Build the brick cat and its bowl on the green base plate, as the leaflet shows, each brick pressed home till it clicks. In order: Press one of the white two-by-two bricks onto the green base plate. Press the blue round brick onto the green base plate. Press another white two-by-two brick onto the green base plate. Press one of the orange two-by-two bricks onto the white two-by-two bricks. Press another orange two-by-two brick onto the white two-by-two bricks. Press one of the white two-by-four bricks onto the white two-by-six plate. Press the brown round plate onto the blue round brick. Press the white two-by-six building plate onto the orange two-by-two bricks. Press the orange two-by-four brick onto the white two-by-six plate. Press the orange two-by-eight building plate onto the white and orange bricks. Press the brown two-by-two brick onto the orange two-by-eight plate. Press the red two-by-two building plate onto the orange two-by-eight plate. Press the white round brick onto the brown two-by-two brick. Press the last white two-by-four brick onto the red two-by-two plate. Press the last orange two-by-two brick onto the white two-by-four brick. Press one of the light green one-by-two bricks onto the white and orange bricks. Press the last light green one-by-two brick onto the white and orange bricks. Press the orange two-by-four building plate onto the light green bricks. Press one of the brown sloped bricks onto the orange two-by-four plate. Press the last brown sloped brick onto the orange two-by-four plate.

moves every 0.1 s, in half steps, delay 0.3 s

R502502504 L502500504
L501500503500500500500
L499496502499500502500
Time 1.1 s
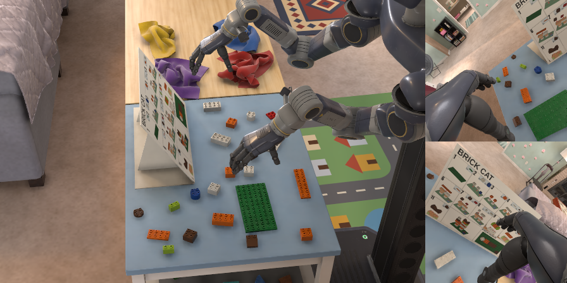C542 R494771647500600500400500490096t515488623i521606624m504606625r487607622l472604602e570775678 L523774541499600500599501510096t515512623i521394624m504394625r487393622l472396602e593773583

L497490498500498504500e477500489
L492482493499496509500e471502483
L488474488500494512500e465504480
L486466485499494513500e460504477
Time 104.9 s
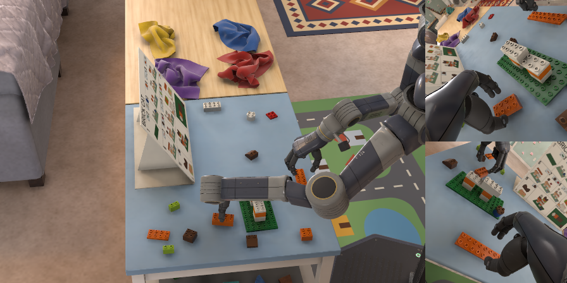C542 R565823584500600501400500492043t515517624i523576626m506576625r490540566l479539560e650798635 L501827545500600500488500401043t515482624i524424626m506424625r491460566l479461559e563755496

L502518504498500499500
hold
hold
hold
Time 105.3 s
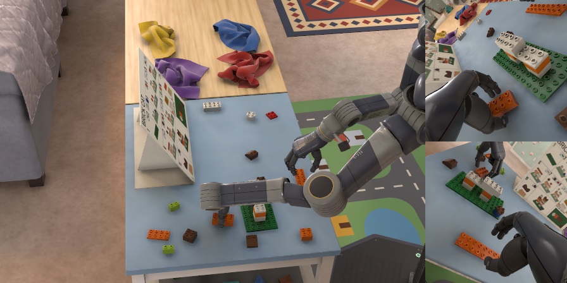C542 R565823584500600501400500492043t515517624i523576626m506576625r490540566l479539560e650798635 L501834545500600500488500401043t515482624i524424626m506424625r491460566l479461559e563758500

Lt500496500i500505500m500504500
L501502503t500495500m500505500
Lt500495500i500505500m500505500
Lt500496500i500506500m500505500
Lt500496500i500506500m500505500
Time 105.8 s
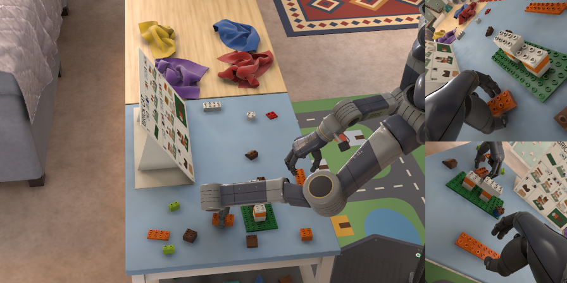C542 R565823584500600501400500492043t515517624i523576626m506576625r490540566l479539560e650798635 L501835545500600500488500401042t515482624i524425626m506425625r491460566l479461559e563758500

Lt500496500i500506500m500505500
Lt500501500i500501500m500505500
Lt501486497i499507498m500505498r500499499l500500499
Lt502471491i498513496m500511495r500500497l501500498
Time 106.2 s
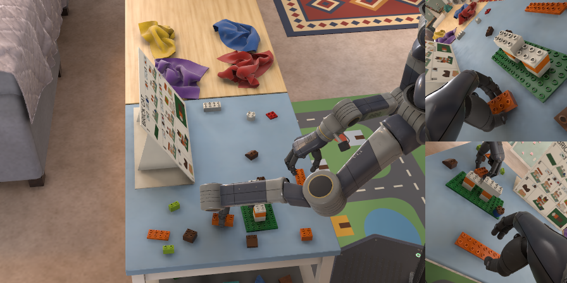C542 R565823584500600501400500492043t515517624i523576626m506576625r490540566l479539560e650798635 L501835545500600500488500401030t515477625i524432626m506431625r491460566l479461559e563758501

Lt504460484i498519493m499516492l501500497
L501498503t504463484r500500497
L501478503t504462484i497520493m499518492r500500497l501500497
L502452501500498500500e501478470
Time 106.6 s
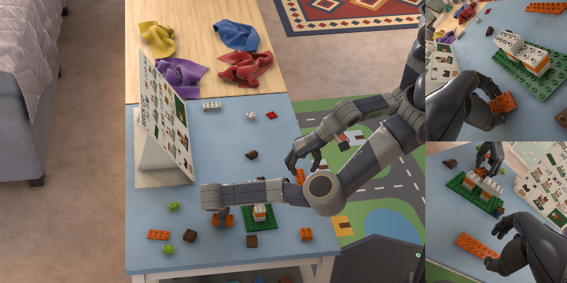C542 R565823584500600501400500492043t515517624i523576626m506576625r490540566l479539560e650798635 L501835545500600500488500401026t515475624i524434626m507433625r491460564l479461558e563758501

L506426501500488500500r499500497l500499498e512470447
L512412503500476500500t505463484r499500497l500500498e529470431
L522432501500458500500e544482424
L530462504498442499500r500499498l500499498
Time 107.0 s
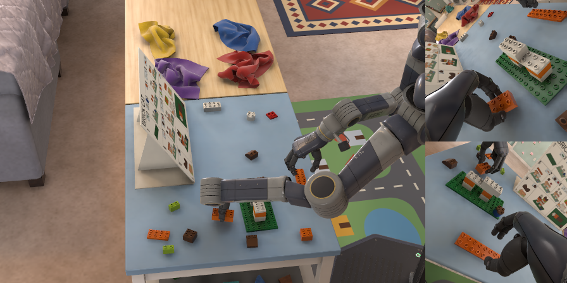C542 R565823584500600501400500492043t515517624i523576626m506576625r490540566l479539560e650798635 L502824545500600500492500400025t515474624i523434626m507434625r491460560l479461555e564754494

L532486505498436499500
L532498505501436498500
L534502506503436499500e548488454
L534502509500438500500r500499499l500499499e547496463
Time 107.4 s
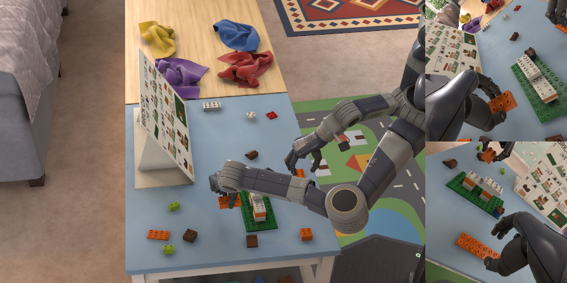C542 R565823584500600501400500492043t515517624i523576626m506576625r490540566l479539560e650798635 L508814545500600499531499405025t515474624i523434626m507434625r490459557l479460552e575751478

L534502506500438500500e548524477
L533504508501436498500e549542487
L533504508501434498500r499499499
L531502506498436499500
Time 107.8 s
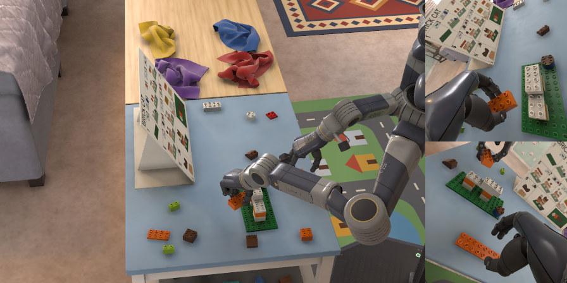C542 R565823584500600501400500492043t515517624i523576626m506576625r490540566l479539560e650798635 L514814545500600500567500426025t515474624i523434626m507434625r490459557l478459552e582749472

L530504504498436499500
L530506504498436499500
L529510503498438499500e520550530
L526516503498446499500e513540529
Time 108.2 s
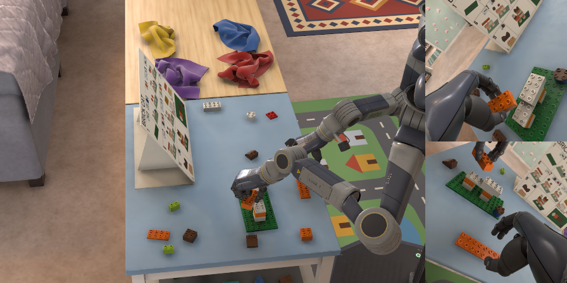C542 R565823584500600501400500492043t515517624i523576626m506576625r490540566l479539560e650798635 L522813546500600501594500466025t515474624i523434626m507434625r490458556l478459551e590760473

L516526505497464498500
L509530505497482498500
L503522502498492499500
hold
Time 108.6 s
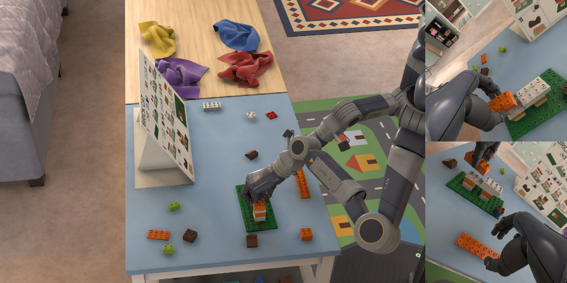C542 R565823584500600501400500493043t515517624i523576626m506576625r490540566l479539560e650798635 L528815546500600502600500509025t515474624i523434626m507434625r489458556l478459551e593773481

hold
hold
hold
hold
L497502505
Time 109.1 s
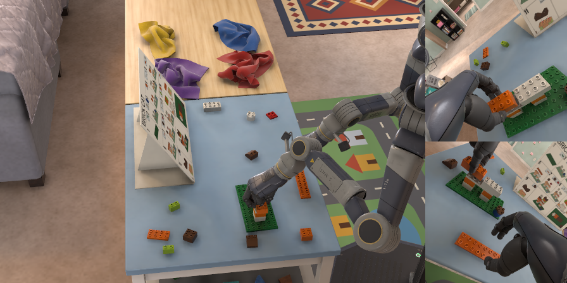C542 R565823584500600501400500492043t515517624i523576626m506576625r490540566l479539560e650798635 L529818546500600501599500514025t515474624i523434626m507434625r489458556l478459551e594776484

hold
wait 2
L499510506500498500500
L499516509500496500500
L499516509
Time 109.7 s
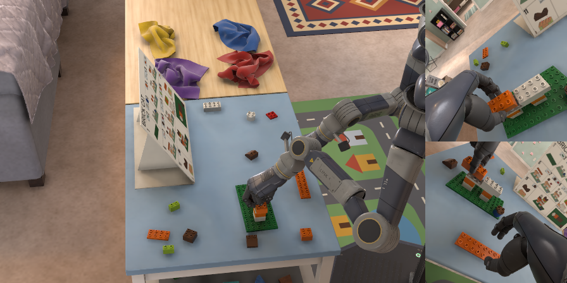C542 R565823584500600501400500492043t515517624i523576626m506576625r490540566l479539560e650798635 L528818546500600500599500514025t515474624i523434626m507434625r489458556l478459551e593776484

L498512508
L497508505
hold
hold
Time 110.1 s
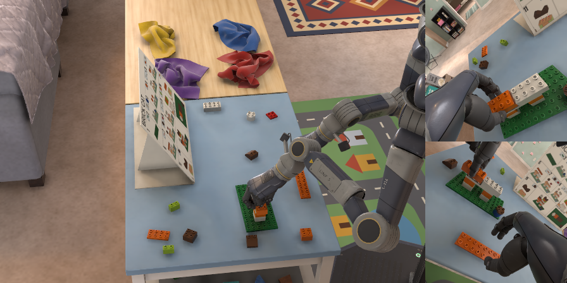C542 R565823584500600501400500492043t515517624i523576626m506576625r490540566l479539560e650798635 L528821547500600501599500516025t515474624i523434626m507434625r489458556l478459551e594777485

L499504506
L499500506
L499502506
L500506504
L500512504
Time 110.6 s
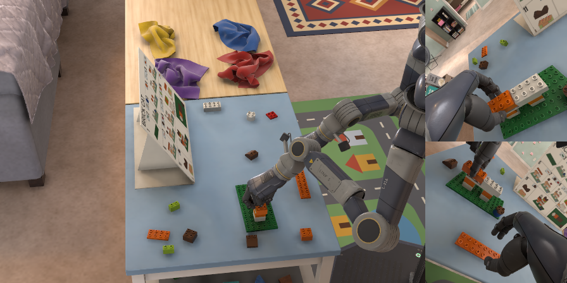C542 R565823584500600501400500492043t515517624i523576626m506576625r490540566l479539560e650798635 L528821548500600501599500516025t515474624i523434626m507434625r489458556l478459551e593777486

L498518503
L500524504
L500528504
L500526504
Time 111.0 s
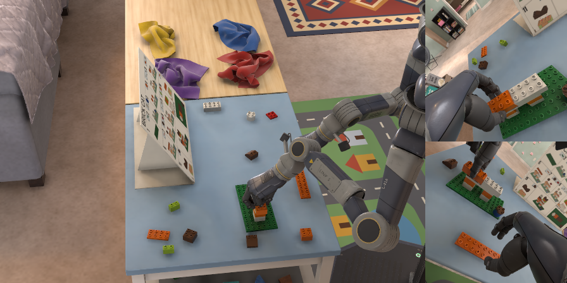C542 R565823584500600501400500492043t515517624i523576626m506576625r490540566l479539560e650798635 L528821548499600501599501516025t515474624i523434626m507434625r489458556l478459551e594777486

hold
hold
R498504503i500502500m500499500
Rt500493502i499509502m500491497
Rt500483502i496520501m499475480
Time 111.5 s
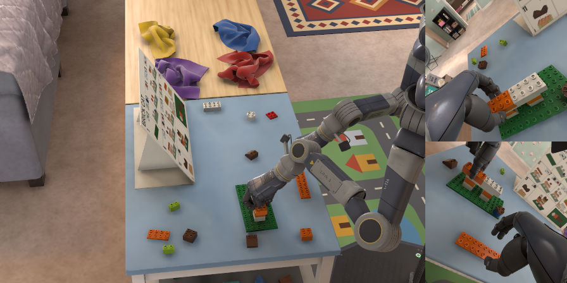C542 R565823584500600501400500492043t515517624i523576626m506576625r490540566l479539560e650798635 L528822548499600501599501516025t515474624i523434625m506434624r489458556l478459551e594778486

Rt500476500i495524499m500470459
Rt500478497i494520496m501479460
Rt500486497i495511497m501493475
Rm500500488
Rm500500493
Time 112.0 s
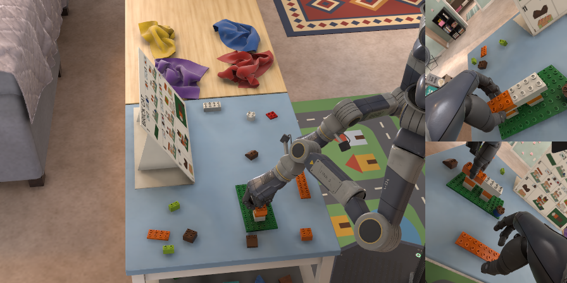C542 R565823584500600501400500492056t515502626i520595627m505551604r490540566l479539560e650798635 L528822548499600501599501516025t515474624i523434625m506434624r489458556l478459551e594778486

hold
Re471494513
Re463492524
Re456488532
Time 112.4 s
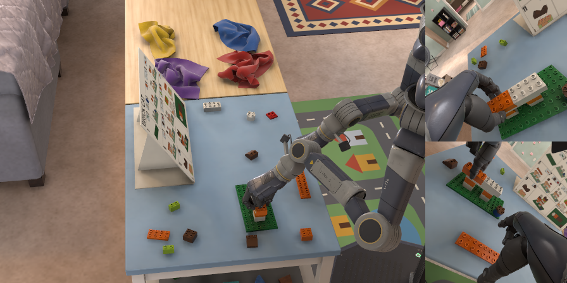C542 R565823584500600501400500492072t515488623i515604624m506544575r490540566l479539560e650798635 L528822548499600501599501516025t515474624i523434625m506434624r489458556l478459551e594778486

Re450486538
Re443482543
Re436476546
Re431468547
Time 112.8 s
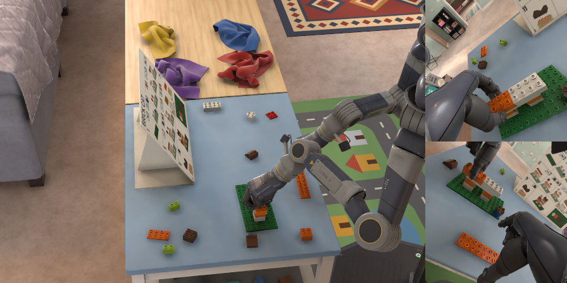C542 R565823584500600500400500493071t515488623i515605624m506544574r490540566l479539560e645797641 L528822548499600501599501516025t515474624i523434625m506434624r489458556l478459551e594778486

Re426462547
Re424456543
Re422452535
Re421448528
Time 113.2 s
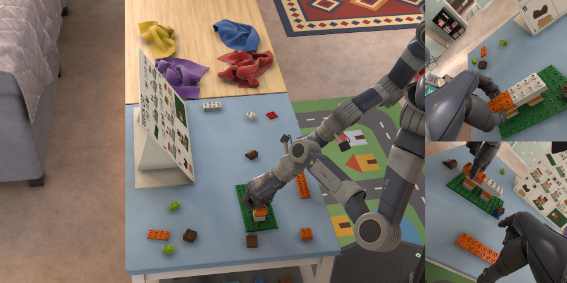C542 R565823584500600501400500493071t515488623i515605624m506544574r490540566l479539560e638793649 L528822548499600501599501516025t515474624i523434625m506434624r489458556l478459551e594778486

R499504502e422444522
Re425440514
Re430440505
Re450462494
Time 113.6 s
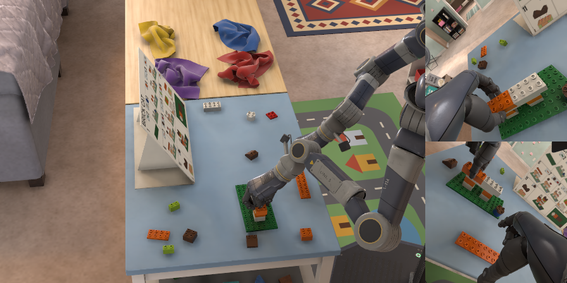C542 R565823584500600501400500493071t515488623i515605624m506544574r490540566l479539560e625783660 L528822548499600501599501516025t515474624i523434625m506434624r489458556l478459551e594778486

hold
R498504503
hold
hold
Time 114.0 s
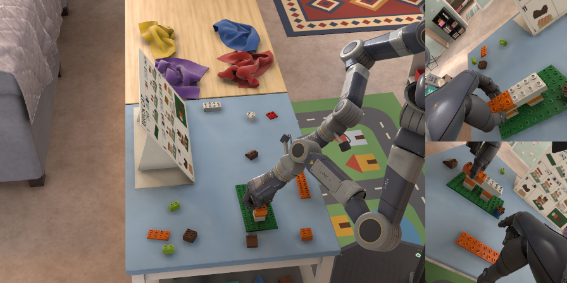C542 R565823584500600501400500493071t515488623i515605624m506544574r490540566l479539560e614772665 L528822548499600501599501516025t515474624i523434625m506434624r489458556l478459551e595778486

R497518505t500505501i500495501 L500516504t503473491i499514496m499512496r500499500
R496532507498500499500t500512501i500488501 L500508504t501492498i500504499m500504499r500499500e504490486
R496540507t500514501i500488501 L500506504t500501500i500499500m500499500r500501500
R497538505t500512498i500492499 L500504504t500502500i499498500m500498500r500501500
R500524504t500511492i500491489 L501502503498502499500t500502500i499496500m500497500
